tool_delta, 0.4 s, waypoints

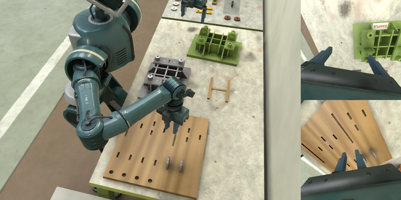R 82 903 743, 0 100 0, 80 0 -60, 26. L 227 856 1466, 0 100 1, 81 1 -58, 110. Base. Camera 1875, 0 71 70, 100 0 0

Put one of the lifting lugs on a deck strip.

R414550530500499455500 L500500500 B500500500
